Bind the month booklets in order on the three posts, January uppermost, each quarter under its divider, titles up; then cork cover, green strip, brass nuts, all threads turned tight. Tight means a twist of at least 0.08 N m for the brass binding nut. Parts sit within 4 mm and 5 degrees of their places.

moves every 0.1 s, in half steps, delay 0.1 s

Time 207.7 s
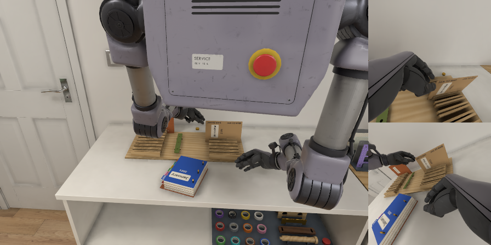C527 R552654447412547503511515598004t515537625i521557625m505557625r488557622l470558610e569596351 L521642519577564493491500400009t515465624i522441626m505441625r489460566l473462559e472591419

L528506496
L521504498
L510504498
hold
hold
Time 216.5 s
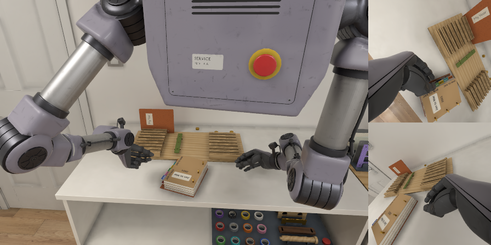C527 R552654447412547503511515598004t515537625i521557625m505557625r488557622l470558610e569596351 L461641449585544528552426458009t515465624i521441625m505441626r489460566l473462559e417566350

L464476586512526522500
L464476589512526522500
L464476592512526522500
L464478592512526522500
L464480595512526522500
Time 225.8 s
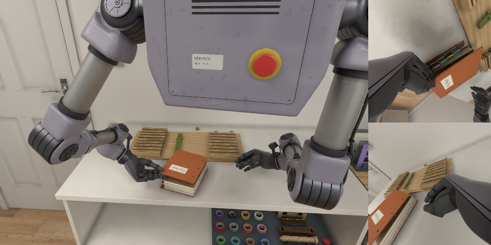C527 R552654447412547503511515598004t515537625i521557625m505557625r488557622l470558610e569596351 L474655439598509483507401487000t516460624i521447626m505449625r488457556l472460551e421579374

L500510500503500506500
L501504501503500506500
hold
hold
R494490483504498498500 L501502499t503474488i499515493m500510494
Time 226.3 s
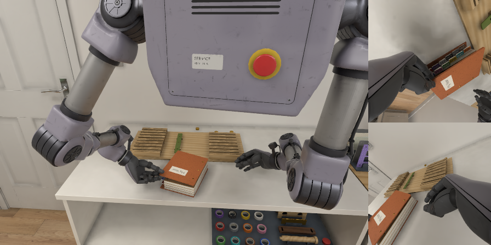C527 R552654447412547503511515598004t515537625i521557625m505557625r488557622l470558610e569596351 L474657439598512483510401486000t516460624i521447625m505449625r488457556l472460551e422580374

R487478464510494498500 L500504497501500501500t501491497i500505498m500504498
R479470443515490498500 Lt500501500i500499500m500499500
R473460429520488496500 L503502497503500500500
R467454415524484495500 L503502497503500500500m500499500
R467452415527484495500 L500502497501500501500t500500499i500499500m500498500
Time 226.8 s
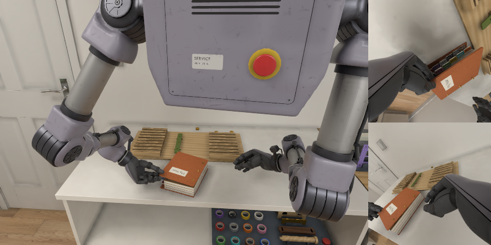C527 R547646434413550502504502600004t515537625i521557625m505557625r488557622l470558610e564592335 L474658438598513483510402484001t516463624i521445626m505448625r488457556l472460551e422580373

R470456421525484496500 L489502500501500501500t500502499i500497499m500496500
R473462432521486498500 L473500503t500504499i500495499m500493500
R478472450517490499500 L461496507
R486482465513492498500 L454490509t500501500i500498500m500498500
R492492482 L454480509t500499501r500500501l500500501
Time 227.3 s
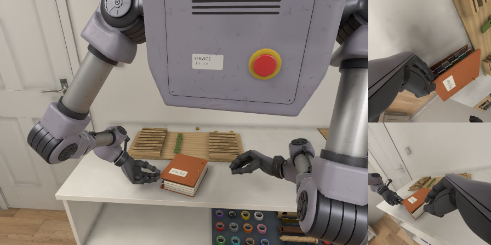C527 R540637416415552503493483598004t515537625i521557625m505557625r488557622l470558610e561586321 L469658439598514483511402483009t516466623i522441625m505442625r488457556l472460551e419578375

R498498496501498501500 L459470509501502499500m500499501r500501505l500501504
L474472511508508500500m500499500l501503505
L485482513516516501500m500499500r500501505l501502506
L492486517523526502500t499500500r500501505l500501505
R500500500 L490484523533534503500r500501505
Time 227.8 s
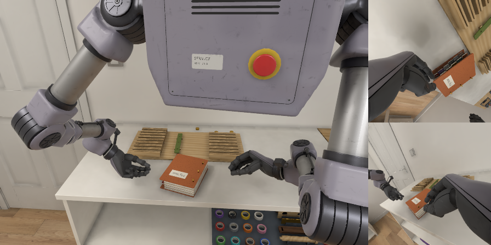C527 R540636414415552502490480598004t515537625i521557625m505557625r488557622l470558610e561585320 L460652441596515478510403477009t516465624i522440625m505441625r488458561l473463556e410571379

L488484525538538503500r500501504l500500502
L488484522538542503500
L488482522538544503500
L490482520540542504500
L491484519541542503500
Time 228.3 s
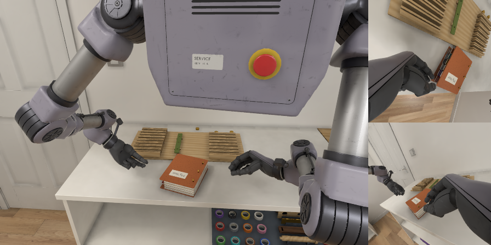C527 R540636414415552502490480598004t515537625i521557625m505557625r488557622l470558610e561585320 L456648447583530452497417444009t515465624i522440625m505441625r489460566l473463559e409570385

L492486517541544503500
L492486517538544503500
L494484516538542503500
L494484516541542503500
L492486514541542503500
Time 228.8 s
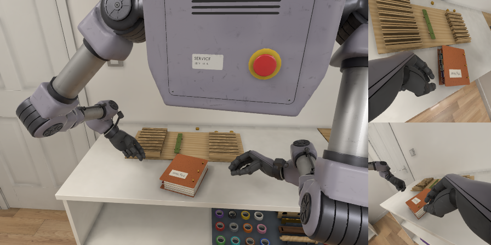C527 R540636414415552502490480598004t515537625i521557625m505557625r488557622l470558610e561585320 L453645451558553439472443423009t515465624i522440625m505441625r489460566l473463559e407569389

L493486513538542503500
L493486513538542503500
L492486512540542504500
L493488510538542503500
L493488510540544501500
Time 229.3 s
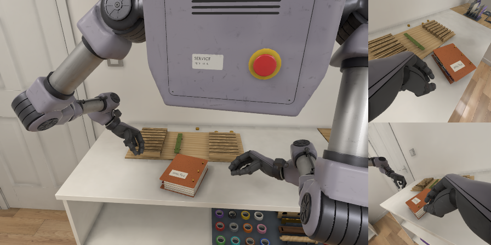C527 R540636414415552502490480598004t515537625i521557625m505557625r488557622l470558610e561585320 L450642455532578446441471424009t515465624i522440625m505441625r489460566l473463559e404565390

L492486512541544503500
L491486510540542504500
L491488510541544503500
L491488510540542501500
L488488510538542503500
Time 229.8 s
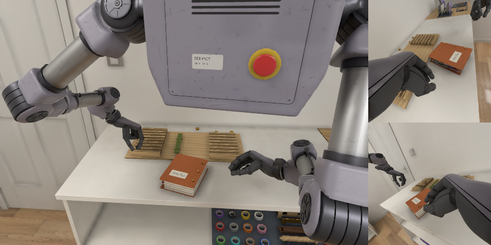C527 R540636414415552502490480598004t515537625i521557625m505557625r488557622l470558610e561585320 L446639459510596474413496451009t515465624i522440625m505441625r489460566l473463559e398557392

L488488510536538503500
L491490510528532502500
L492494509521524501500
L495496506516516501500
hold
